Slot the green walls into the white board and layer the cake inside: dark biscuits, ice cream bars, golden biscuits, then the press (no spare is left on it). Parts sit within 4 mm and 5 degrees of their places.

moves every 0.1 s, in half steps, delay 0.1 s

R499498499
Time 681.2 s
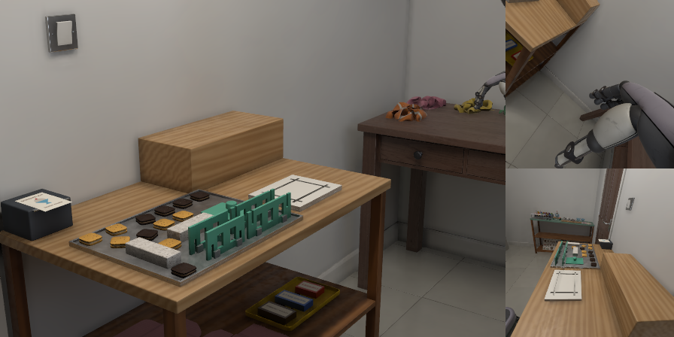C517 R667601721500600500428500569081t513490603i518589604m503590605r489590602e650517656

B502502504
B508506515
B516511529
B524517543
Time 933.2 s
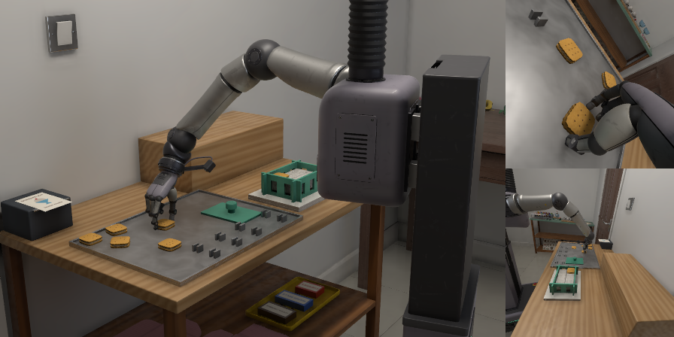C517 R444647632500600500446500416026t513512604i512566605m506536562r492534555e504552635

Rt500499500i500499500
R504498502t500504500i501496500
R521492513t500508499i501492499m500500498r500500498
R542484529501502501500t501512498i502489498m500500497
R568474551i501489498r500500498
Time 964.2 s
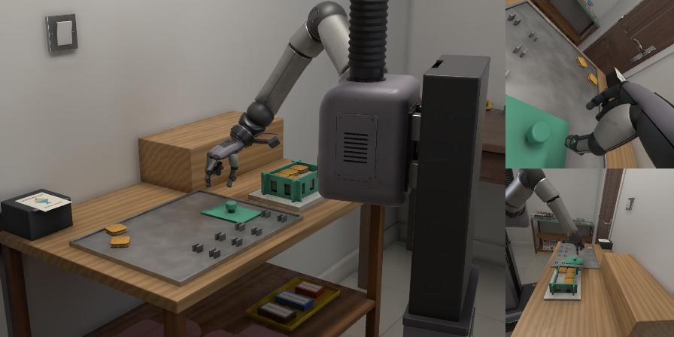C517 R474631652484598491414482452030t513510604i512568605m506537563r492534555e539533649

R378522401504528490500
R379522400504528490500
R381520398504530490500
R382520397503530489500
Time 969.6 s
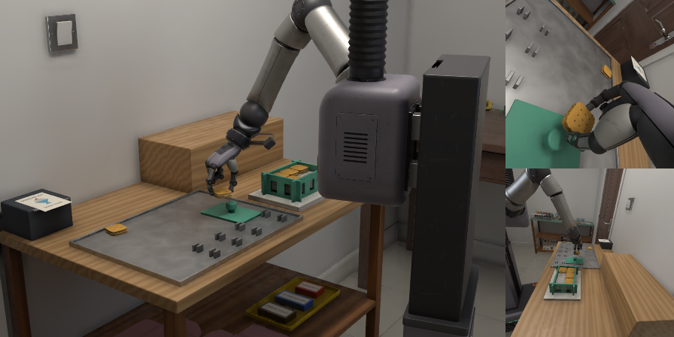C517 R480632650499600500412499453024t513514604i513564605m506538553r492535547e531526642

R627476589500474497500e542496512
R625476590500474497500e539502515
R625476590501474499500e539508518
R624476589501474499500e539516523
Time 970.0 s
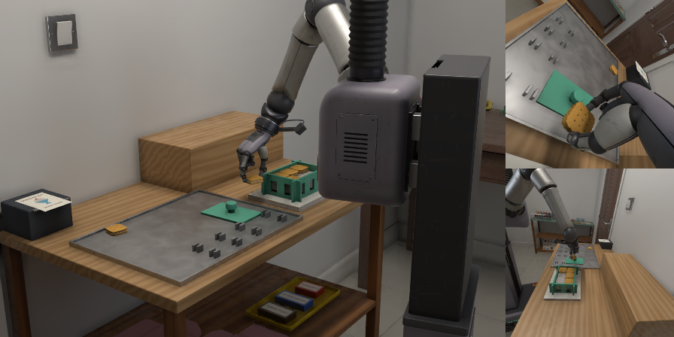C517 R499629665499600500419499441024t513514604i513564605m506538553r491536547e538525644

R624478586500474500500e539522526
R620480585499474499500
R617486582500476497500
R610494577500478497500
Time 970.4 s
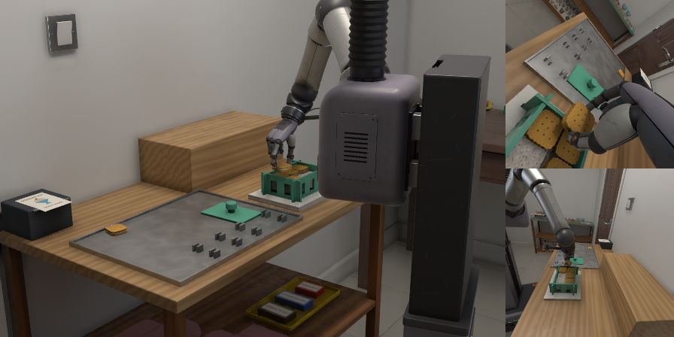C517 R518626679499600500429499430024t513514604i513564605m506538553r491536547e544528648

R595510564501482499500
R572522550501486499500
R545522529501490499500
hold
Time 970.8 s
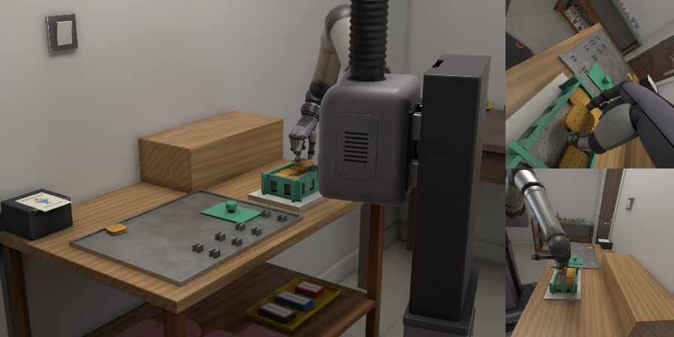C517 R532627689500600500436500423024t513514604i513564605m506538553r491536547e550535653

R508504503
hold
hold
hold
hold
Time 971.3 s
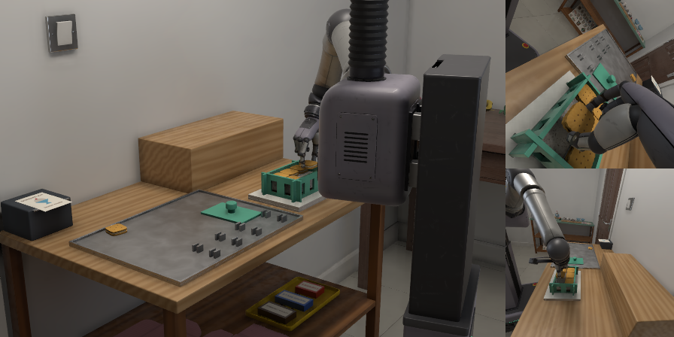C517 R534628690500600500437500422024t513514604i513564605m506538553r491536547e551538654

R499498499
R497500500
R496506501499500501500
R496512501
R497514500
R500514497
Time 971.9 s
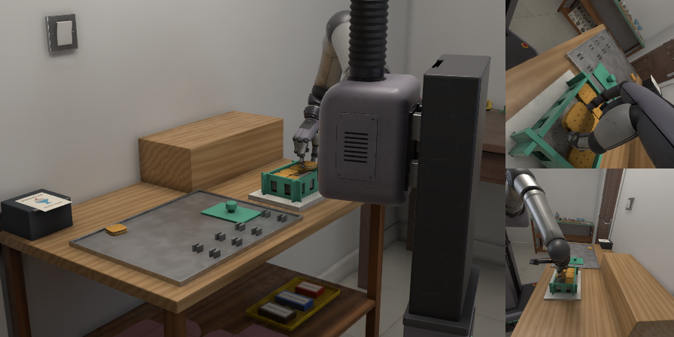C517 R534629691500600500437500422024t513514604i513564605m506538553r491536547e551539655

R502514496
R502514496
R502516496
R500516497
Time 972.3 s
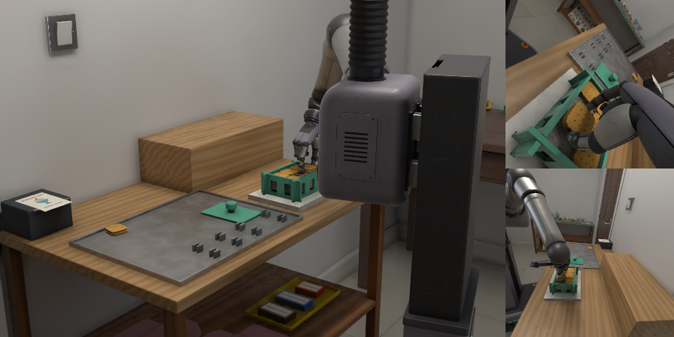C517 R534632691499600499437499422024t513514604i513564605m506538553r491536547e552540655

R500516497
R500512497
hold
hold
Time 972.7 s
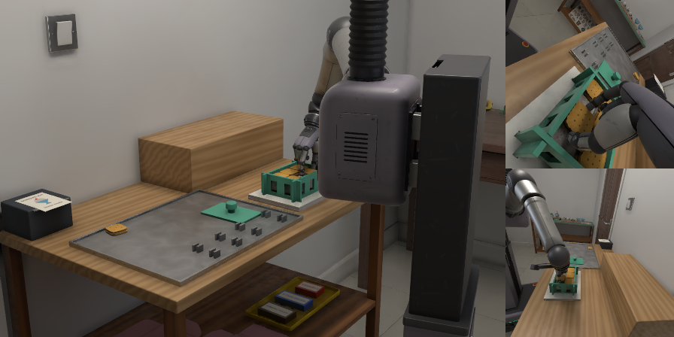C517 R534635690500600499437499422024t513514604i513564605m506538553r491536547e552542656

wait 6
R497500497t500506499i500494499
R497500497501500499500t499500500i500499500
R497496494512500489500t500498500i500502500
R497492494525500479500t500497500i500503500e461456477
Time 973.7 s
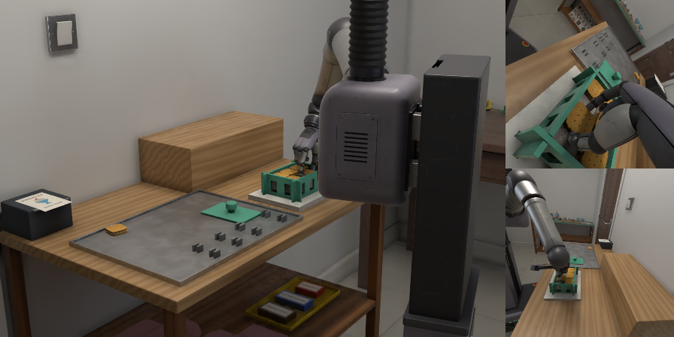C517 R534635690500600500437499422025t513513604i512564605m506538553r491536547e552542656

R499486493535500472500i500503500e446440466
R499484493537502470500t500498500e443438461
R504486499532500475500m500499503r500499503
R508490506523500481500i500501500m500500505r500499504
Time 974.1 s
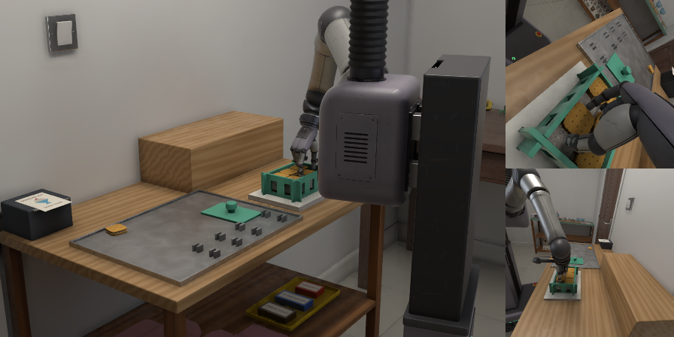C517 R534634690513598517438521424030t513511604i512568605m506538553r491536547e543532650

R512494513516500488500m500500505r500500505
R515496516510500490500m500500505r501499505
R514498514m500499504r501499504
R511498512m500499504r501499503
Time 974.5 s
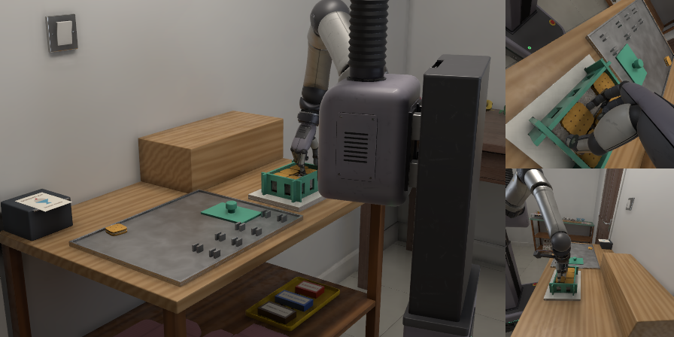C517 R536633692520595525440532427030t513510604i512568605m506538558r491535552e542531649

R507498507
hold
hold
hold
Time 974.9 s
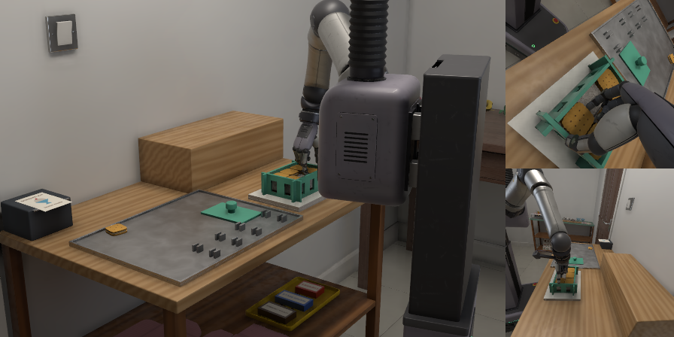C517 R537633694521594526440533427030t513510604i512568605m506537562r492534555e542532649

hold
R497496494r500500501
R496492493
R492472491
R486454488501500501500
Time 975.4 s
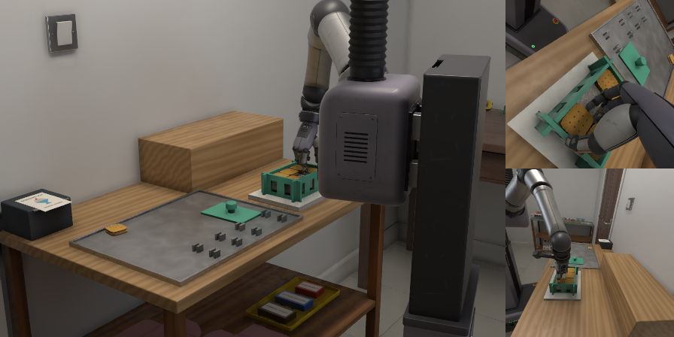C517 R537632694521594526440533427030t513510604i512568605m506537562r492534555e542531649

R460452475501500504500
R427460456500502508500
R398478440500502511500e470468465
R383492432500502514500e467476468
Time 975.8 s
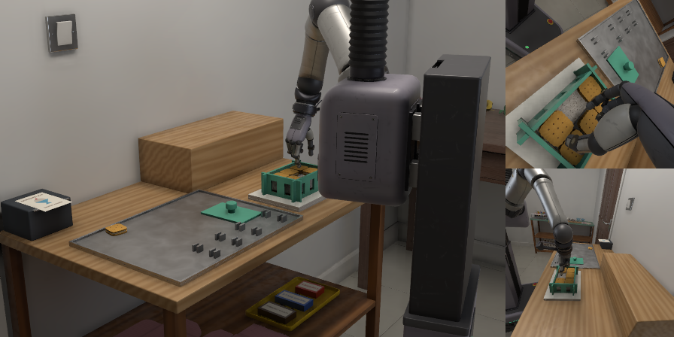C517 R530626689519595526439532427030t513510604i512568605m506537562r492534556e540526645

R374504427498502516500e465484472
R372512424500502517500e467490479
R370516422500502517500
R367518422500502517500
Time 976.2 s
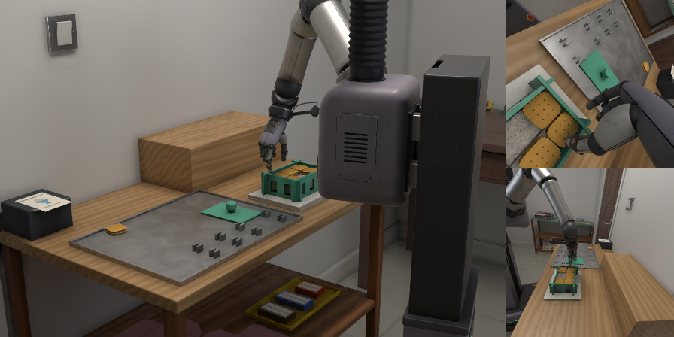C517 R510626678511596526436527428030t513510604i512568605m506537562r492534556e535523640

R366518421500502517500
R366520421500504517500
R367520419500504517500e461516491
R366518421501504518500e455522491
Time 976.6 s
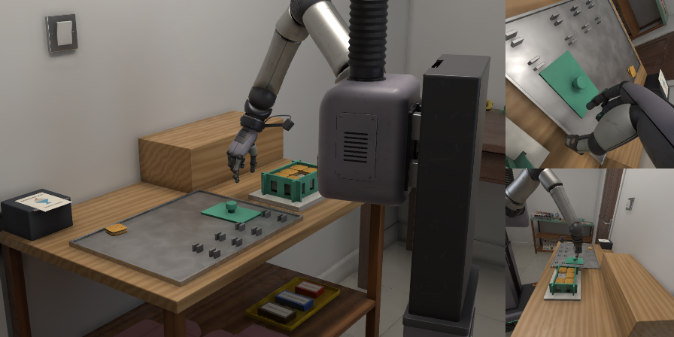C517 R489630666503597525433521429030t513510604i512568605m506537562r492534556e530523638

R366518421501504518500
R367518422501504518500
R369520421500504517500
R369520421500504517500
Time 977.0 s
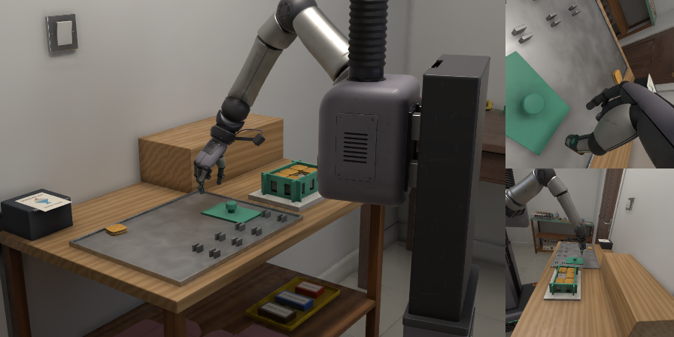C517 R466633653494596526430514431030t513510604i512568605m506537562r492534556e520528636

R366520421501504518500
R366520421501504518500e441548482
R366520421501504518500
R367520422501504518500
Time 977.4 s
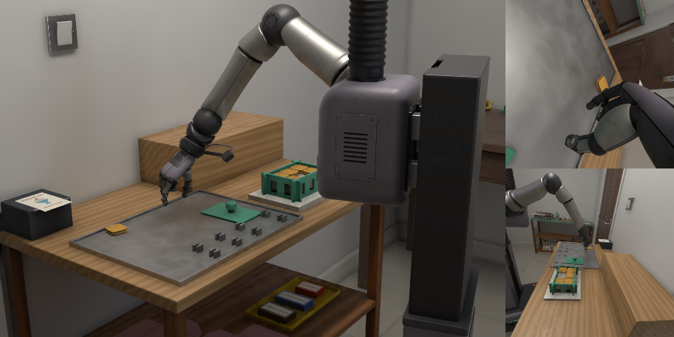C517 R447636642487596526427509432030t513510604i512568605m506537562r492534556e514533634

R367520422501504518500
R372518424502504517500
R387516431502504517500
R408512444503504514500
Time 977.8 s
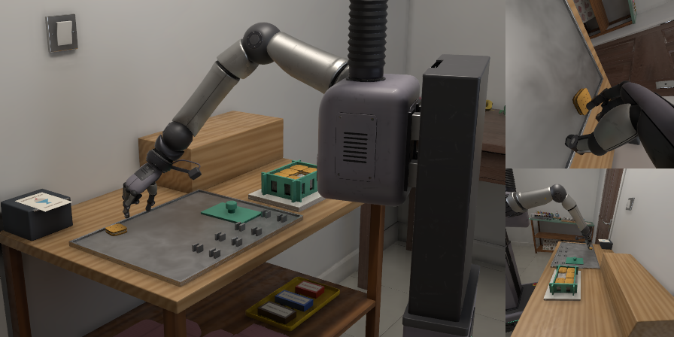C517 R426640630480594527425503434030t513510604i512568605m506537562r492534556e503542629

R440508463
hold
hold
hold
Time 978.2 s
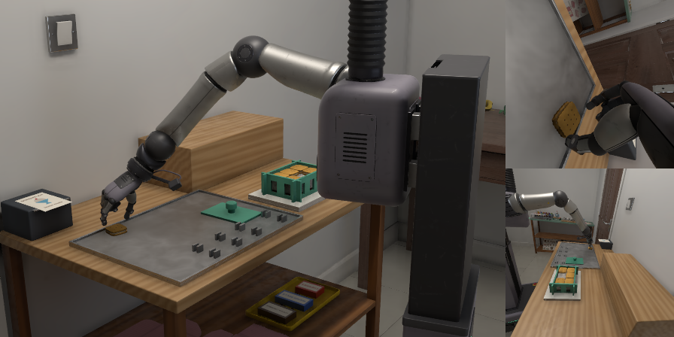C517 R417641624476593528424500435030t513510604i512568605m506537562r492534556e498549624

R500498497
hold
Rt500498500i500502500
R503510497
R506522497
R507528499
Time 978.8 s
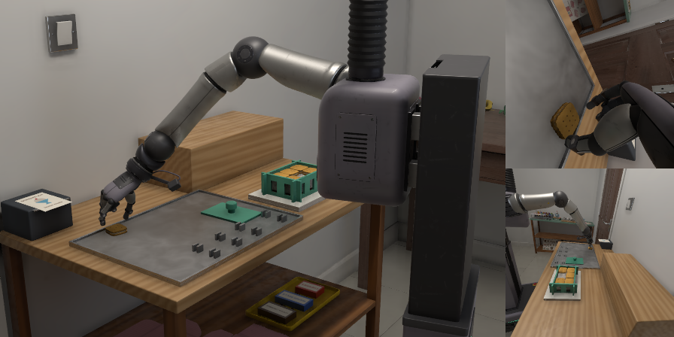C517 R416642624475593528424499435031t513509604i512570605m506537562r492534556e497549624

R504526499
R503518500
hold
hold
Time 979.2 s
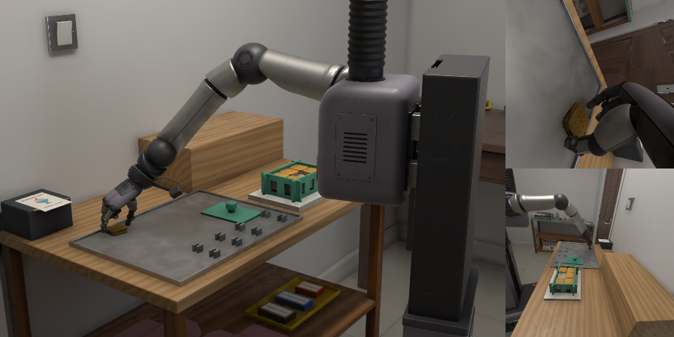C517 R417646624475593528424499435032t513508604i512570605m506537562r492534556e498553626

hold
hold
R500500497t500505500i500495500
Rt500506500
Ri500495500
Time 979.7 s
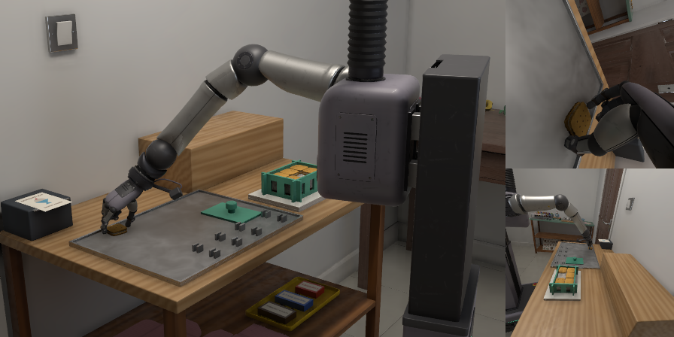C517 R417646624475593528424500435031t513509604i512569605m506537562r492534556e498554626

Rt500504500i500495500
Rt500499500i500499500
R504496499t500504500i500496500r500500499
R520480506t500509499i501492499m500500497r500500497
R539464518t501512498i502489498
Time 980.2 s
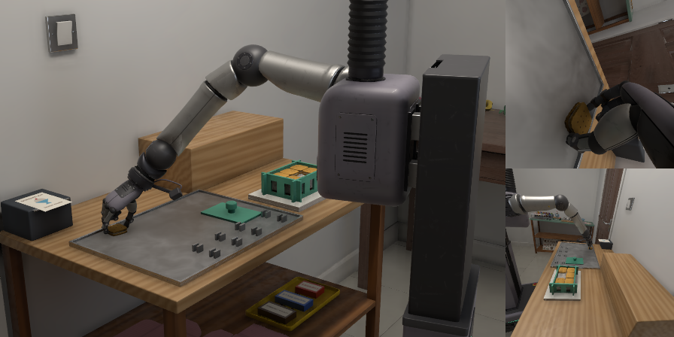C517 R417647624475593528424500435026t512512604i512565605m506537562r492534555e497554626

R570454535500498500500
R597454549500496500500t501512498i501488498m500500497r500500498
R618460559500494500500r500500498
R626468562500494500500m500500497r500500498e609454576
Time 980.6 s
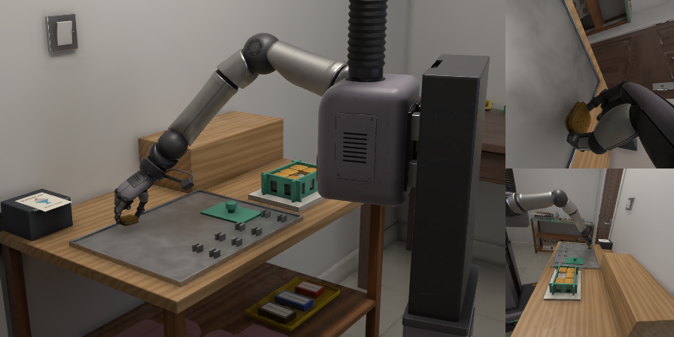C517 R426641629475593528425500434023t513514604i513564605m506537559r492534552e505547634

R633474564500494500500m500500497r500500498e613460566
R637478565500494500500e616464558
R639480567499494499500m500500498r499500498e618466548
R639480567499494499500e618468537
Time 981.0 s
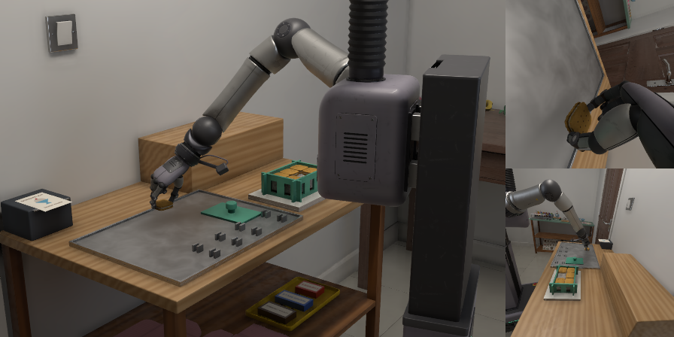C517 R445637640474592528427500432023t513514604i512564605m506537555r492534550e523541646

R640482568500494497500m500501498r500501498e617470527
R640482568500492497500e614472515
R640482568e607470505
R640482568499494499500e599470497
